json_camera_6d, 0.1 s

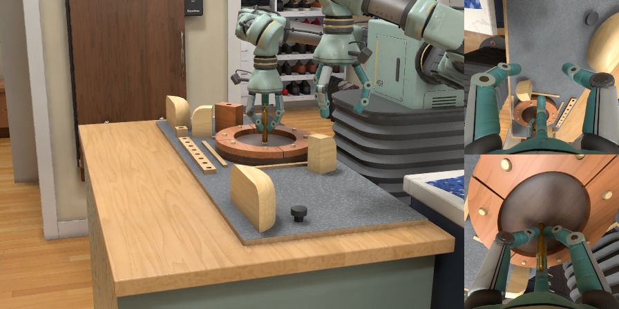R 85 -75 1691, 1 96 28, 89 -13 44, 8, tips 0 -12 146, 10 6 146, -10 7 146. L 210 -98 1332, 0 96 28, -56 23 -80, 75, tips 0 46 147, 39 -23 146, -39 -23 146. Base. Camera 479, 0 -96 -28
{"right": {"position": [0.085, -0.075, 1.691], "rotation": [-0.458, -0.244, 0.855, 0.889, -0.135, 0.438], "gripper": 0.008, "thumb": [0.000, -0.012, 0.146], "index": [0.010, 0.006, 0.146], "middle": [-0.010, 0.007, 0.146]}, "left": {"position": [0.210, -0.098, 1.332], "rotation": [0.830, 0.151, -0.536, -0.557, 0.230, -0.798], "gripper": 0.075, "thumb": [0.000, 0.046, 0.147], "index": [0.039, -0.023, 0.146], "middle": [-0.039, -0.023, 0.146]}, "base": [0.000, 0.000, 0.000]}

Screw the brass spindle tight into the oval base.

{"right": {"position": [0.085, -0.076, 1.690], "rotation": [0.212, -0.273, 0.938, 0.977, 0.059, -0.204], "gripper": 0.000, "thumb": [0.000, -0.001, 0.139], "index": [-0.007, -0.003, 0.135], "middle": [0.005, -0.004, 0.135]}, "left": {"position": [0.211, -0.098, 1.331], "rotation": [0.830, 0.150, -0.537, -0.557, 0.230, -0.798], "gripper": 0.075, "thumb": [0.000, 0.046, 0.147], "index": [0.038, -0.023, 0.146], "middle": [-0.039, -0.023, 0.146]}, "base": [0.000, 0.000, 0.000]}
